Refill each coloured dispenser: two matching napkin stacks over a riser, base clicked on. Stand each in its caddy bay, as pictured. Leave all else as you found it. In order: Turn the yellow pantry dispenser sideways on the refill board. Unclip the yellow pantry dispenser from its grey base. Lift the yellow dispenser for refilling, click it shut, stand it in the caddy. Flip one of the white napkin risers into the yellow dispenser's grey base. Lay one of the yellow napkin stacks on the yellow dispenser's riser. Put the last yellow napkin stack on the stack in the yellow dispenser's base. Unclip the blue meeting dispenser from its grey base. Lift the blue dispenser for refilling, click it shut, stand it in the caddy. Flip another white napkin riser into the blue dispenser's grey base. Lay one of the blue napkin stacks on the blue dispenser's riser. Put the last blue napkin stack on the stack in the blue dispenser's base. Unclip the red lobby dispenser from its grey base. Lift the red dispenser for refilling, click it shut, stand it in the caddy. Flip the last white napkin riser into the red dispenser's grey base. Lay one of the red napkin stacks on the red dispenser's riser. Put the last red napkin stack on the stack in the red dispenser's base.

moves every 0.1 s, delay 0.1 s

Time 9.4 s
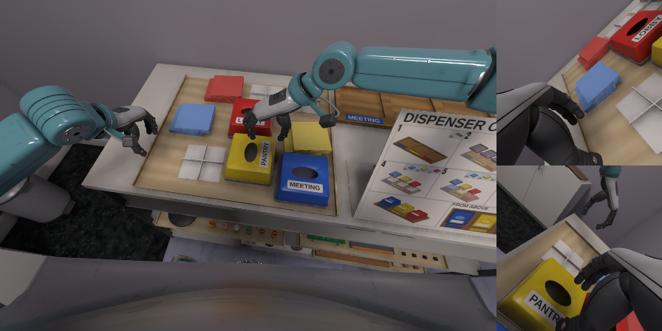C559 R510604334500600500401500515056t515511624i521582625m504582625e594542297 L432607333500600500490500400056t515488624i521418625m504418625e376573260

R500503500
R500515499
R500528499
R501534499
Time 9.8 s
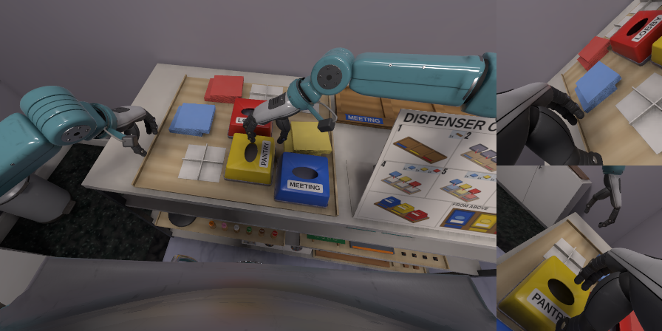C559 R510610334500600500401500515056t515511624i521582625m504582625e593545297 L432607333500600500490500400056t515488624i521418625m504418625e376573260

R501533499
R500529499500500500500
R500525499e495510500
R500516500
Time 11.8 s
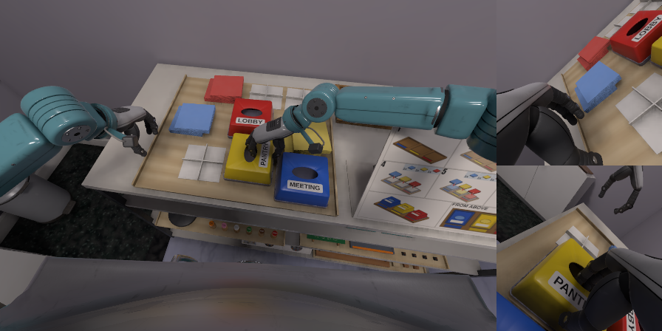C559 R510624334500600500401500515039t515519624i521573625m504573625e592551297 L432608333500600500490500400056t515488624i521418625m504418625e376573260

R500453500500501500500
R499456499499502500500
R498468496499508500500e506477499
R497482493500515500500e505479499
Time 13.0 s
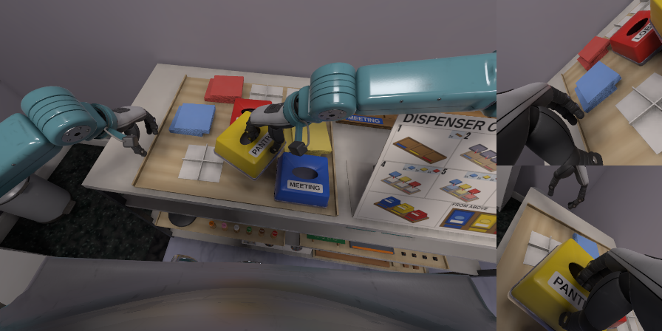C559 R507603326500600500426500567039t515519624i521573625m504573625e595540297 L432608333500600500490500400056t515488624i521418625m504418625e376573260

R494500493500519500500
R494500494500519500500e485505507
R494501494500519500500e483505508
R494500494500519500500e480505508
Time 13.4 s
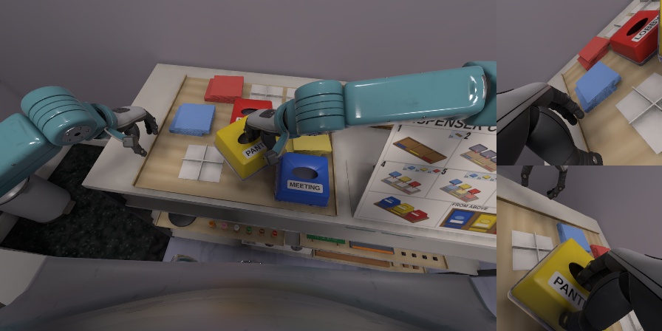C559 R504603324500600499447501585039t515519624i521573625m504573625e589543300 L432608333500600500490500400056t515488624i521418625m504418625e376574260

R493501494500519500500
R493501495500519500500
R493501495500519500500
R493501496501519500500
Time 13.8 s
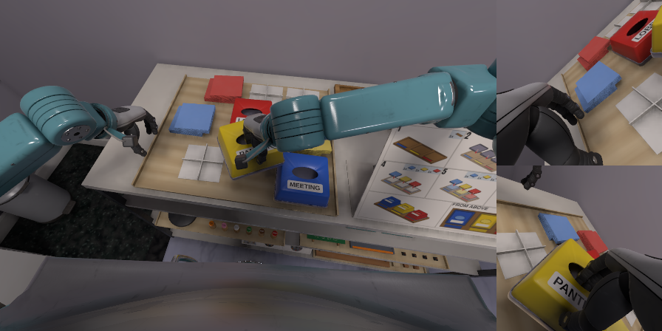C559 R501604321500600499474501596039t515519624i521573625m504573625e580546303 L432607333500600500490500400056t515488624i521418625m504418625e376573260

R493501496501519500500
R492501496500519500500
R492501497500519500500e473505504
R493502497500518499500
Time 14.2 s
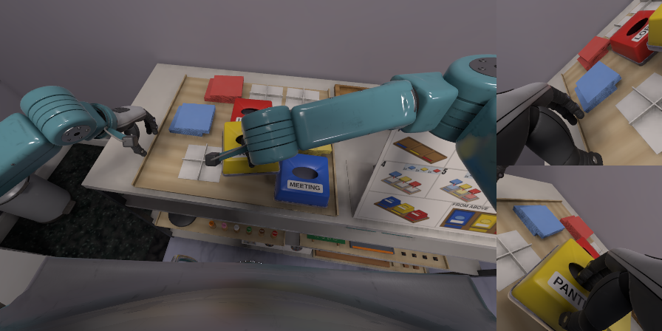C559 R498604320499600499502501600039t515519624i521573625m504573625e570550305 L432608333500600500490500400056t515488624i521418625m504418625e376573260

R496501498500511499500
R498500499500504500500
hold
hold
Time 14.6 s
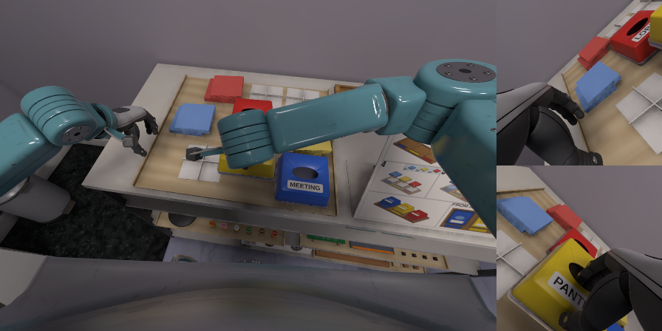C559 R497605319499600499516501599039t515519624i521573625m504573625e565551305 L432608333500600500490500400056t515488624i521418625m504418625e376573260

hold
R500517499
R501534499
R501540499
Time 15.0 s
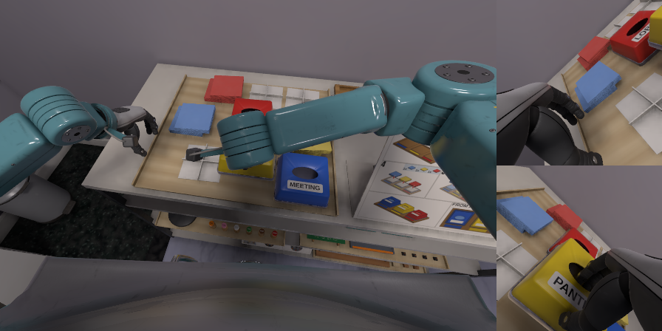C559 R497607319500600499516501599039t515520624i521573625m504573625e565552305 L432608333500600500490500400056t515488624i521418625m504418625e376573260

R500536500e499515496
R500528500
R500519500
R500509500
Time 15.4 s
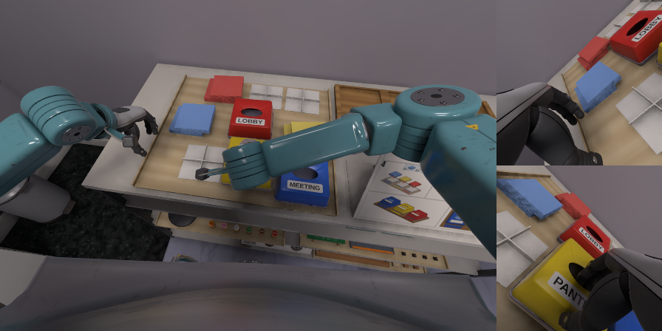C559 R497624319500600499515501599039t515520624i521573625m504573625e565560302 L432608333500600500490500400056t515488624i521418625m504418625e376573260

hold
R500500500500500501500
hold
hold
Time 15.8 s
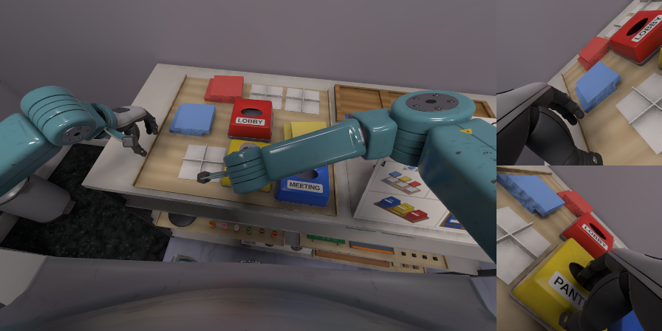C559 R497625319499600499515501599039t515520624i521573625m504573625e565561302 L432608333500600500490500400056t515488624i521418625m504418625e376573260

Rt500502500i500499500
Rt499500500i500499500m500501500
Rt500499500i500501500
Rt500498500i500502500m500502500
Rt500498500i500503500m500503500
Rt500497500i500503500m500503500
Rt500494500i500507500m500507500
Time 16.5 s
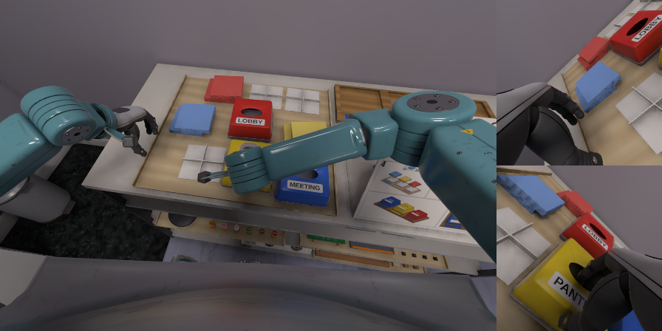C559 R497625319499600499515501599045t514517625i521577626m504576625e565561302 L432608333500600500490500400056t515488624i521418625m504418625e376573260

hold
Rt501496500
hold
hold
hold
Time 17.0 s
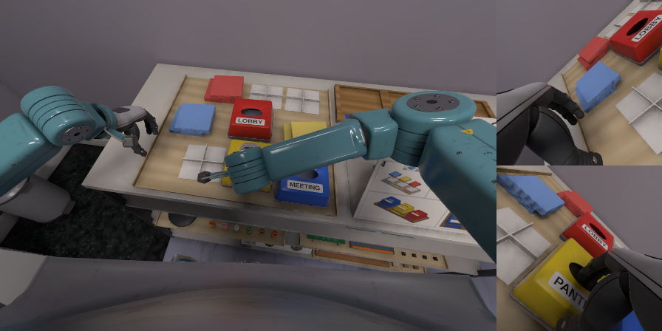C559 R497625319499600499515501599056t515511625i521582626m504582625e565561302 L432608333500600500490500400056t515488624i521418625m504418625e376573260

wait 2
R500512499496495500500
R501522498492491500500
R501523498493493500500
R500517499496496500500
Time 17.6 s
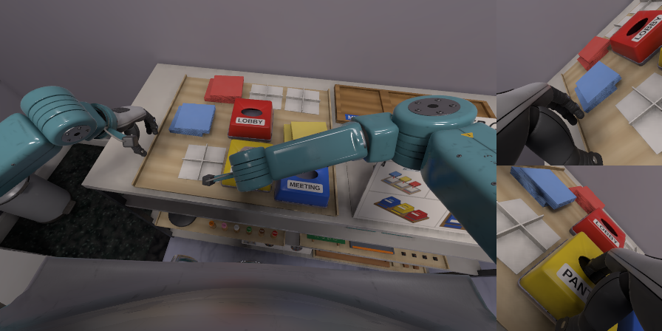C559 R497632318499600491507509599056t515511625i521582626m504582625e567563301 L432608333500600500490500400056t515488624i521418625m504418625e376573260

R500510500498498500500
hold
hold
hold
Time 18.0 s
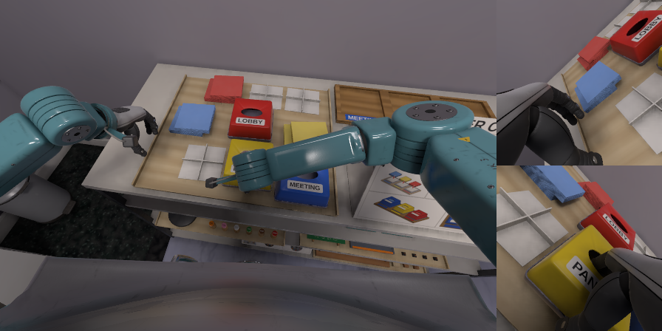C559 R497634318499599490505510599056t515511625i521582626m504582625e567564301 L432608333500600500490500400056t515488624i521418625m504418625e376573260

Rt500498500i500491500m500487500
Rm499488501
Rm500481494
Ri500498500m501482493
Rm501482492
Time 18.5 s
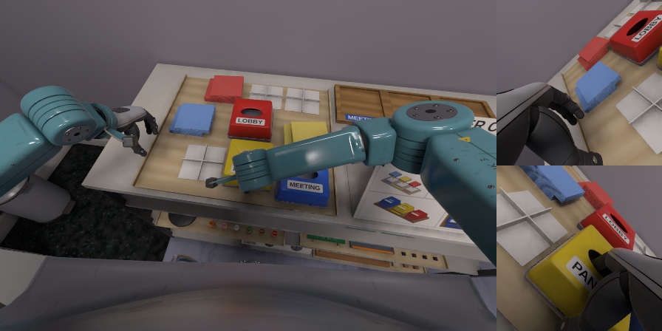C559 R497634318499599490505510599044t515510625i521574626m504564622e567564301 L432608333500600500490500400056t515488624i521418625m504418625e376573260

Rm501484490
Rm501485489
Rm500486488
Rm500488487
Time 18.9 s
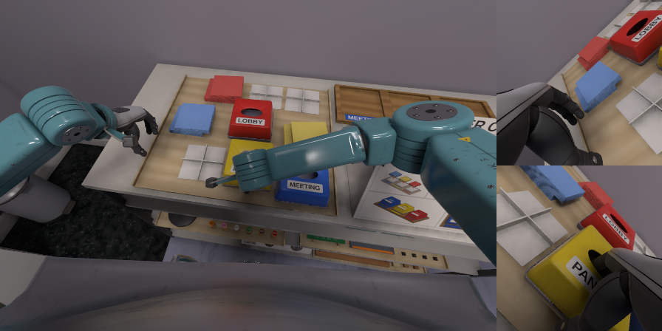C559 R497634318499599490505510599034t515509625i521574626m505543610e567564301 L432608333500600500490500400056t515488624i521418625m504418625e376573260

Rm500489486
Rm500490486
Rm501492485
Rm501493485
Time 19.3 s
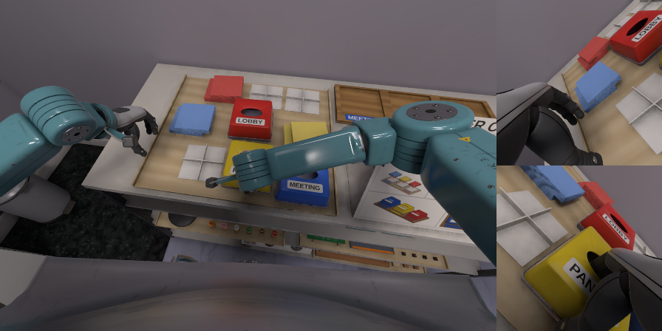C559 R497634318499599490505510599027t515509625i521574626m505529593e567564301 L432608333500600500490500400056t515488624i521418625m504418625e376573260

Rm501497489
Rt499504499m501501493
Rt500506499m500506499
Rt500507500m499509503
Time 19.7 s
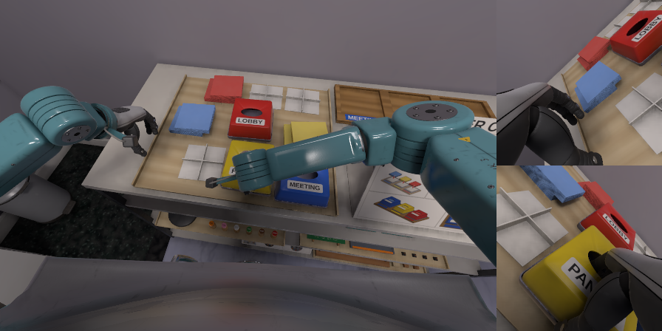C559 R497634318499599489505511599027t515508624i521573626m507527582e567564301 L432608333500600500490500400056t515488624i521418625m504418625e376573260

Rt500507500m499509503
Rt499504501m499506499
R500500500t498492500i500507500m500505512
Rt498486499m500508513
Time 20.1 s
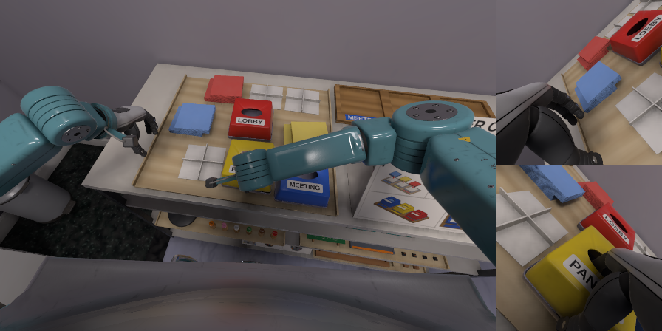C559 R497634318499599490505510599028t515513624i521574626m505537584e567564301 L432608333500600500490500400056t515488624i521418625m504418625e376573260

Rm500508513
Rt500496499m499511512
Rt501503500m499512511
Rt501505501m499513511
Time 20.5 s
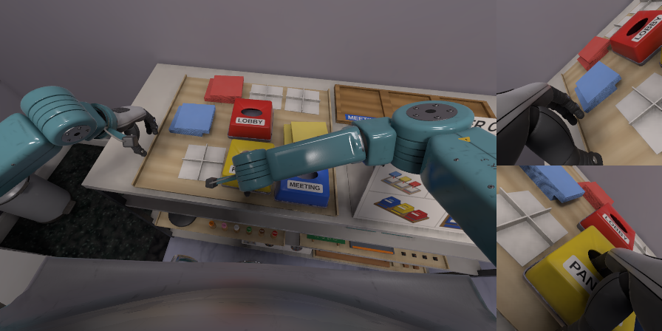C559 R497634318499599490505510599048t513501623i521580626m505548603e567564301 L432608333500600500490500400056t515488624i521418625m504418625e376573260

Rt501504501m500514510
Rm500515509
Rm500513507
Rt500501500m500510506
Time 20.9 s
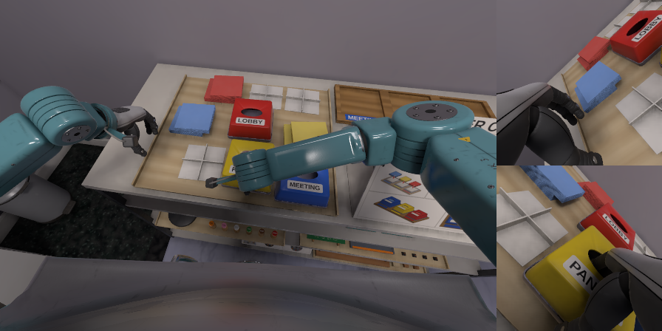C559 R497634318499599490505510599051t514506624i521580626m504564615e567564301 L432608333500600500490500400056t515488624i521418625m504418625e376573260

Rm500507505
Rm500506504
Rm500506504
R500499500m500505503 L500500500500501500500
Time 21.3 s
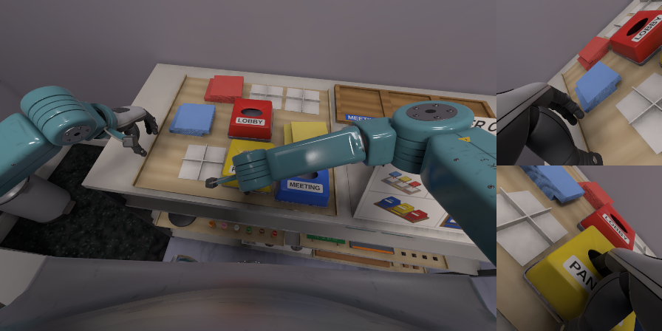C559 R497634318499599490505510599057t514507624i521580626m504577623e567564301 L432608333500600500490500400056t515488624i521418625m504418625e376573260

R500493501 L500501500500507500500
R500485502e502489504 L500503500500514500500
R501477503m499501501e502484505 L500503500500518500500
R501470503m499502501e503483505 L500503500500518500500
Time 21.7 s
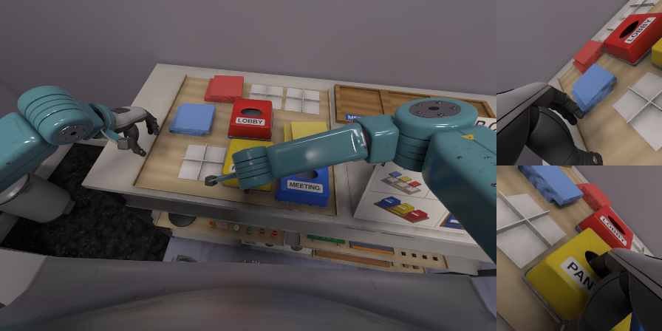C559 R497630318499599490505510599058t514507624i521580626m504580625e568560302 L432608333500600500477500403056t515488624i521418625m504418625e374570259

R501463503e504480506 L500503500500518500500
R500459506501501500500m500499500e503478506 L500503500500518499500
R501468518506505499500e499483505 L500503500500518499500
R503483528510508499500e495490503 L500503499500518500500
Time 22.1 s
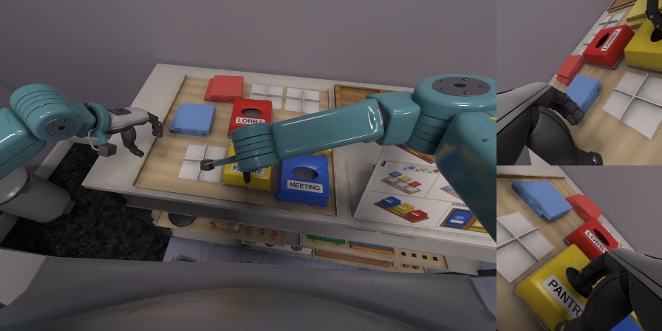C559 R497614321499600492506508599059t514507624i521581626m503581626e569552304 L432610333500600500452500412056t515488624i521418625m504418625e371567258

R502494521507506499500 L501503500500518500500
R501498508 L501503500500516500500
R500500501501501500500 L500502500500510500500
L500501500
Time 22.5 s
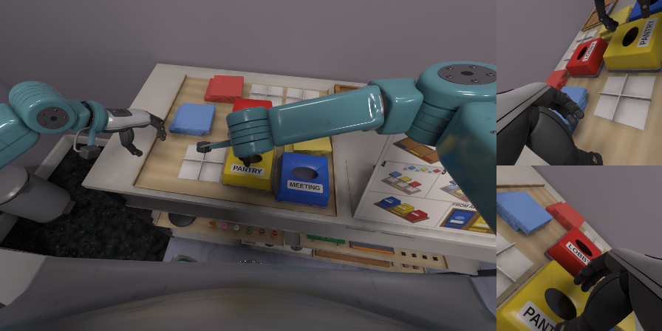C559 R498612328500600500513500599059t514507624i521581626m504580626e567551305 L432611332500600500432500427056t515488624i521418625m504418625e371566259

hold
hold
hold
Rt500499500i500503499m501501499
Rt500489500i500516498m500509499
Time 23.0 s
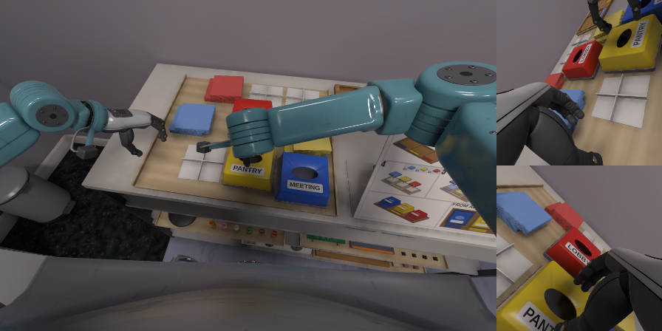C559 R498612328500600500514500599059t514507624i521581625m504580625e567551305 L432611332500600500431500427056t515488624i521418625m504418625e371566259

Rt501473495i500533492m500523497
Rt499466488i500536488m500539489
Rt499471484i500530485m500536486
Rt499483488i500518489
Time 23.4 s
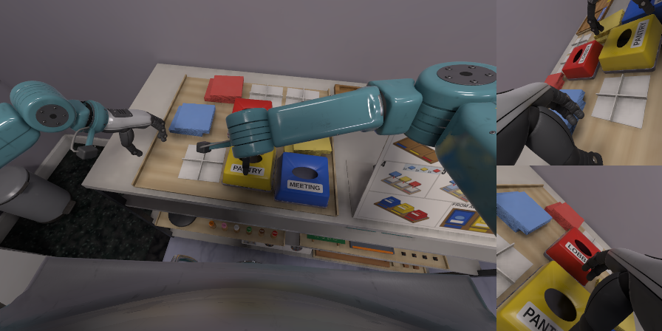C559 R498612328500600500514500599096t514472615i521621614m504618616e567551305 L432611332500600500431500427056t515488624i521418625m504418625e371566259

Rt502493493i500509493m500512492
Rt502497496
hold
R501509502500501499500t500505504i500496504m500496504
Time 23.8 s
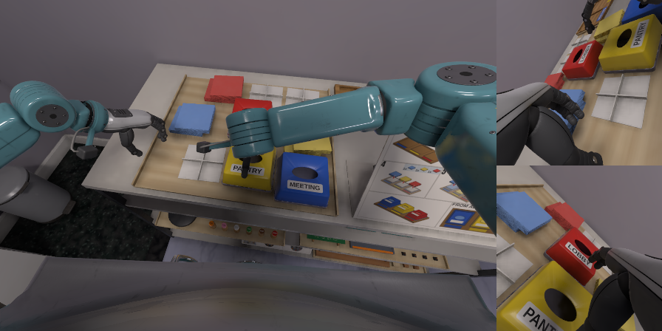C559 R498612328500600500514500599096t516464607i522629607m504630608e567551305 L432611332500600500431500427056t515488624i521418625m504418625e371566259

R502524505501503498500t500504504
R502533505502503498500t500503504i500496504m500495504
R501531504502502498500t500501501i500498501m500499500
R500522501t500507504i499494503m500496501
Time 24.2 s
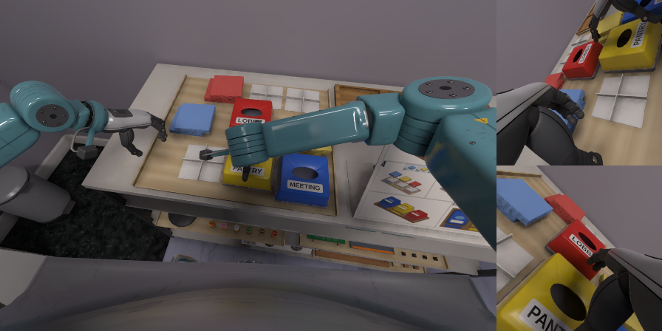C559 R499623330503600502517498598096t516468611i521625611m504625613e565558303 L432611332500600500431500427056t515488624i521418625m504418625e371566259

R500510500t500501501i500499500m501500500
Rt500504502i500496502m500498501
Rt500497498i500502499m500501500
Rt500501500i500500501
Rt500502501m500500501
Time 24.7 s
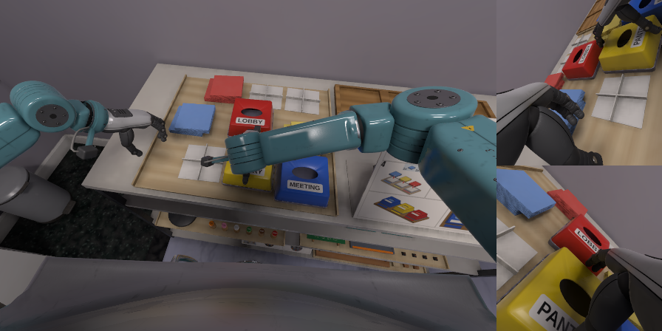C559 R499626330503600502518497598096t516471613i521623613m504624613e564559303 L432611332500600500431500427056t515488624i521418625m504418625e371566259

Rt500504503i500498501m500499501
Rt500498499i500499501m500499501
Rt499495497i500494505m500494505
Ri500490507m500489508
Rt500497498i500488508m500488508
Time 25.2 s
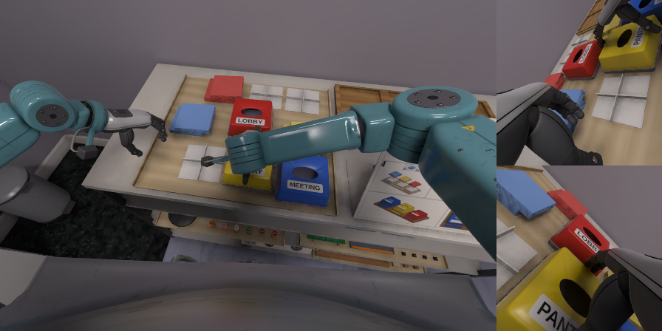C559 R499626330503600502518497598096t515469611i521617618m504618619e564559303 L432611332500600500431500427056t515488624i521418625m504418625e371566259

Rt500501501i500496503m500499501
Rt500504503i500500499m500503497
Rt500507504i500498499m500502497
Rt500506503
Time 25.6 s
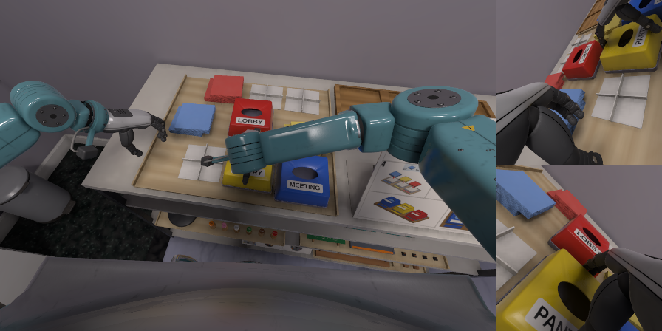C559 R499626330503600502518497598096t515472614i521613619m504616619e564559303 L432611332500600500431500427056t515488624i521418625m504418625e371566259

Rt500506503i500495502m500497501
Ri500493504m500497502
Ri500491504
Rt499501500
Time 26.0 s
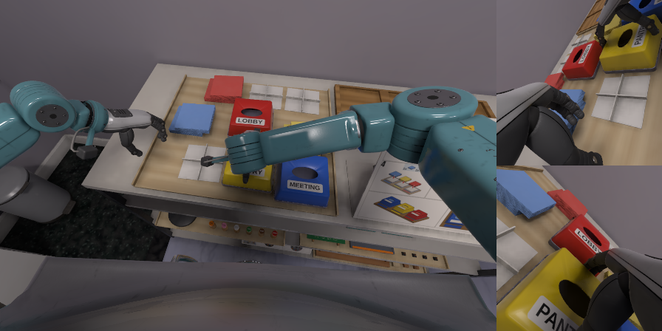C559 R499626330503600502518497598096t516476616i521614620m504615620e564559303 L432611332500600500431500427056t515488624i521418625m504418625e371566259

Ri500492503 L500500500
hold
R501493501499500501500e502493502
R501480501498500503500e507486503
R500476500t499500500i499491503
R500486499
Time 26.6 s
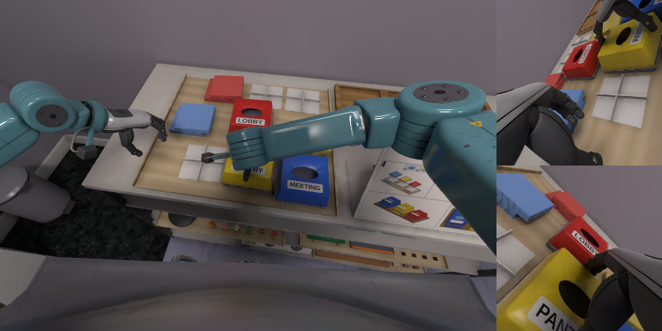C559 R499620330501600501518499598096t515476616i522614620m504614620e566555304 L432611332500600500431500427056t515488624i521418625m504418625e371566259

hold
hold
hold
hold
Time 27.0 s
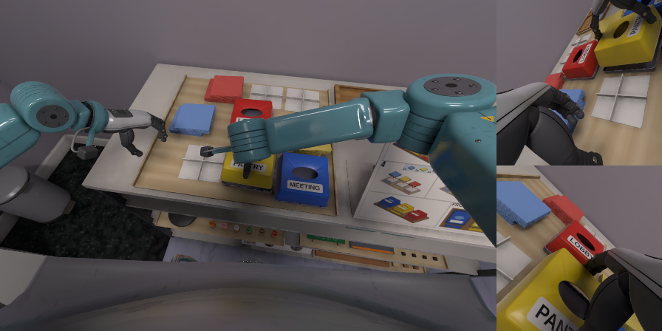C559 R499619330501600501518499598096t515475616i521613620m504614621e566555304 L432611332500600500431500427056t515488624i521418625m504418625e371566259

Lt500503501i499496501m500505498
Lt500510501i497489501m500518489
Lt501517500i496483500m501532472
Lt501519498i496483497m502531461
Lt500514498i497489497m502518464
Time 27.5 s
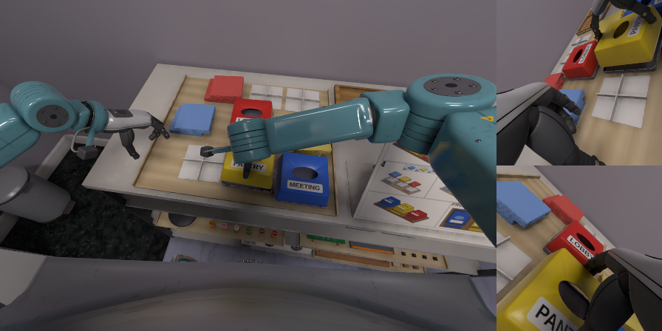C559 R499619330501600501518499598096t515475616i521613620m504614621e566555304 L432611332500600500431500427065t515505625i517399625m505451597e371566259

hold
hold
Lm500500497
hold
hold
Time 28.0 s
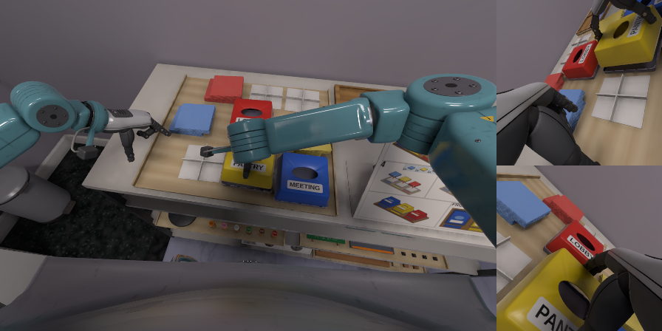C559 R499619330501600501518499598096t515475616i521613620m504614621e566555304 L432611332500600500431500427071t515512623i515397625m506456575e371566259

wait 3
R500496500 Lt500497501i500501500
R500479500 Lt500489502i500507501
R502460501 L503500500500499500500t500484501i500511500
R507452504e511472504 L519501500500492500500t500487500i500507499
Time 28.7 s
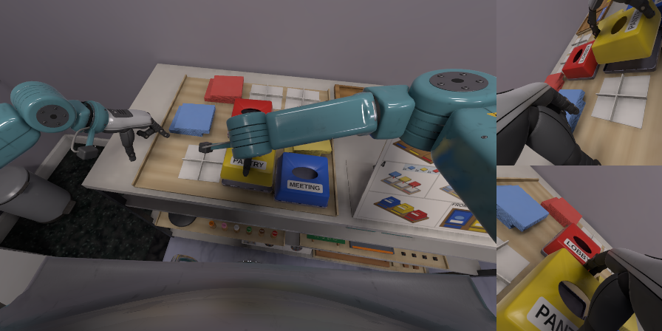C559 R500610330500600501518499598096t515475616i521613620m504614621e568551305 L433611332500600500432500427056t515502625i515406627m506456575e372566259

R513453508499499500500e516471502 L537502501500485500500t500490499i500505498
R522459513e525474499 L546502502500481500500t500489500i500507499
R531467518500498500500e531479495 L547502503500480500500t500486500i500512500
R538477522500498500500e538485490 L547502502500480500500t500487500i500513500
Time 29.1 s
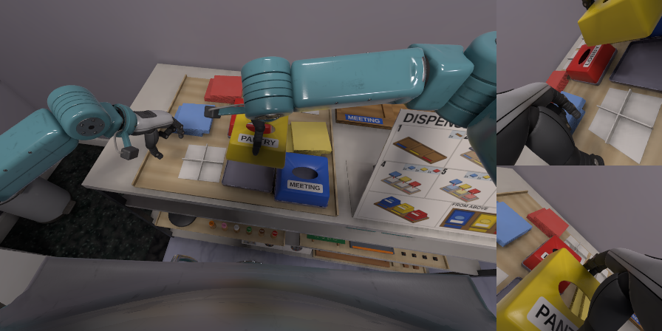C559 R508592335500600500516500599096t515475616i521613620m504614621e578540304 L450612333500600499452499412036t515487624i515417625m506456575e383579267

R543486525500498500500e540491486 L547501502501480500500t500490500i500512500
R546494526500498500500e539495484 L548503502501480500500t500499500i500504500
R547499526500498500500e538498482 L545508502500481500500t501493499i501509499m500500498
R547500527500498500500e533499482 L535522502500485500500t500501500i499502500m500500499
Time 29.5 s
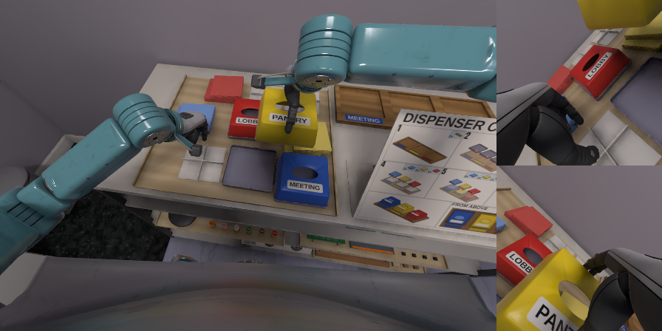C559 R527589346500600500513500599096t515475616i521613620m504614621e594537297 L470614334500600500479500402022t515479624i516428625m506456574e404591277

R546500527500498500500e529499482 L523534500500490500500t500497500i499504500
R545500526500498500500 L511527499t500494499i500506499
R546499526500498500500 L503510500501499500500t502478495i503521494m500500498
R547500526500498500500 Lt500501500i500499500m500500501
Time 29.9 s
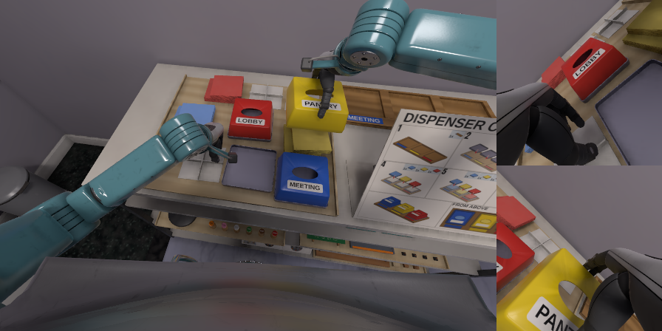C559 R547589357500600500509500600096t515475616i521613620m504614621e605537290 L476623334500600500489500401007t516469623i516438623m506457573e411595275

R546500526501498500500 Lt499506502i499493502
R546500526501498500500
R545501526500498500500e508498492
R543508525500498500500 Lt500501500
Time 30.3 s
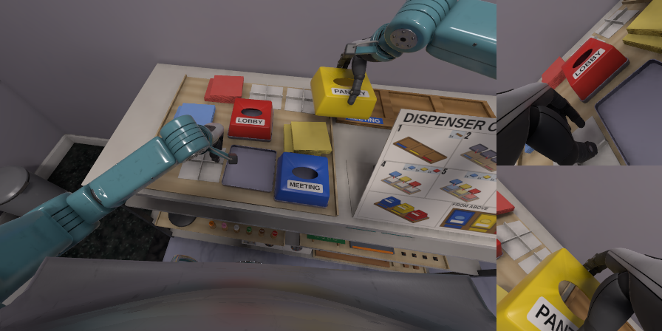C559 R567590369500600499506501600096t515475616i521613620m504614621e610538286 L476624334500600500488500401016t515475625i516432625m506456574e411595275

R537517522
R525532514500499500500
R512538507
R504527502
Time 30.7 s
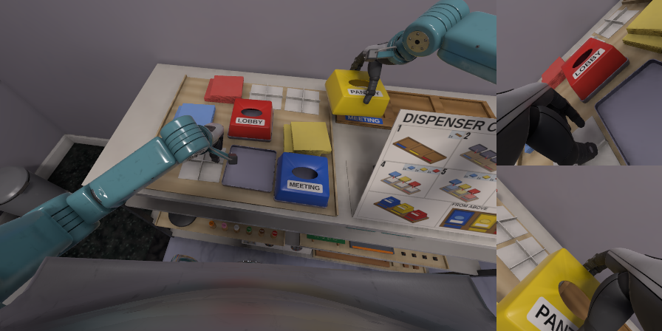C559 R578601375499600499504501600096t515475616i521613620m504614621e609543286 L476624334500600500488500401016t515475624i516432625m506456574e411595275

hold
hold
hold
R500500500
L500509500
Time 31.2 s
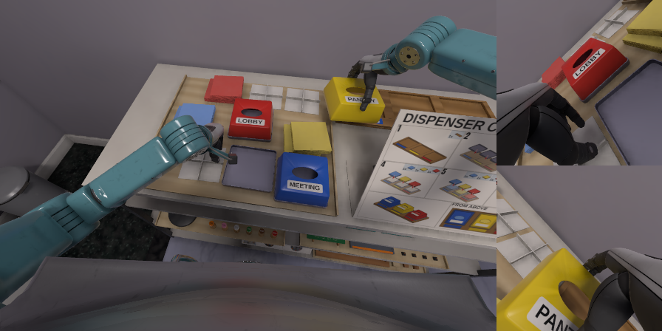C559 R579604375500600499504501600096t515475616i521613620m504614621e609544286 L476624334500600500488500401016t515475624i516432625m506456574e411595275

L500523499
L500529499
L500525500
L501516500
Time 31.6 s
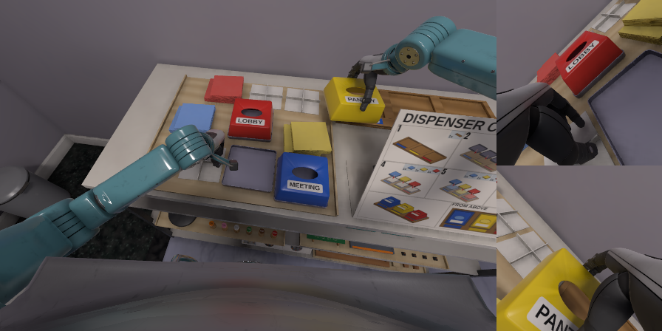C559 R579604375500600500505501600096t515475616i521613620m504614621e609544286 L476633334500600500488500401016t515475624i516432625m506456574e411597272

L501508499
hold
hold
Lt500497500i499502500
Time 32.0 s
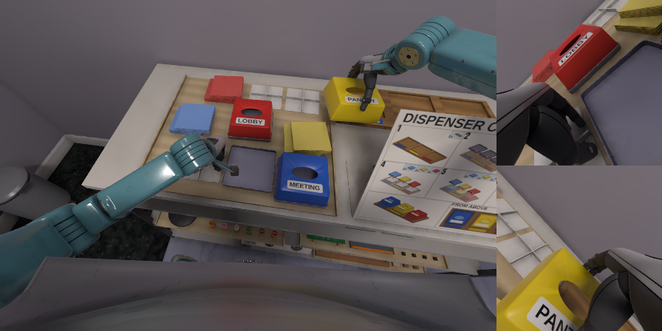C559 R579604375500600500505500600096t515475616i521613620m504614621e609544286 L476636334500600500488500401016t515475624i516432625m506456574e411598271

Lt500495500i499504500
Lt500495500i500505500
Lt500495500i500505500
Lt500496500i501505500
Lt500496500i501505500
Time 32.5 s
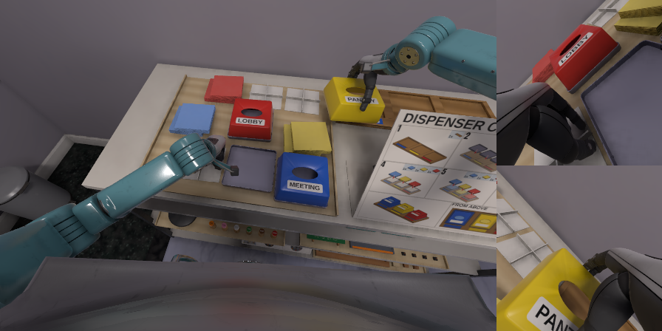C559 R579604375500600500505501600096t515475616i521613620m504614621e609544286 L476636334500600500488500401007t515469624i515437626m506457574e411598271

Lt500496500i501506500
Lt500496500i500506500
Lt500495500i500506500
Lt500495500i501506500
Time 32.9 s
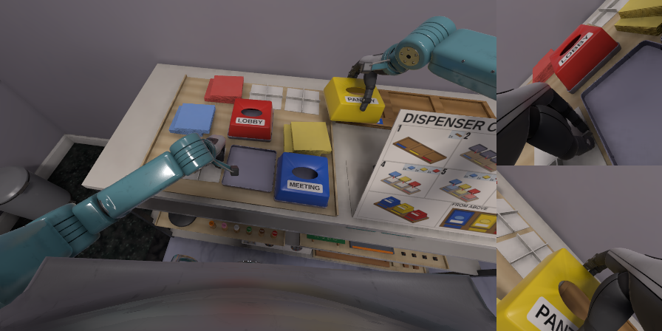C559 R579604375500600500505501600096t515475616i521613620m504614621e609544286 L476636334500600500488500401000t515464624i516443626m506457574e411598271

Lt500495500i501505499
Li501503499
Lt500496498i501506498m500500499
Lt500493497i501510497m500500497
